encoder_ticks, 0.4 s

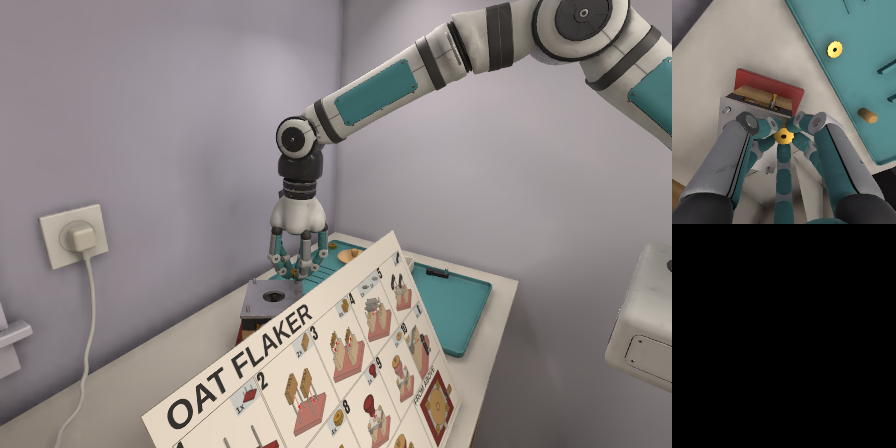R joints -26 46 75 1 57 -166, 647 295 919, 2 3 -100, -98 -20 -3, 21, tips 0 -18 147, 17 -5 146, 10 15 147, -12 16 146, -18 -6 146. Torso joints 661. Base. Camera 166 722 1259, 62 -70 -36, -73 -68 4
1749,2568,2904,2059,2699,163,21,0,-18,147,17,-5,146,10,15,147,-12,16,146,-18,-6,146,661,0,0,2048

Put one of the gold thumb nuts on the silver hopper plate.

1749,2575,2906,2059,2690,163,6,0,-9,142,7,-2,141,3,4,140,-4,5,139,-6,-2,140,661,0,0,2048
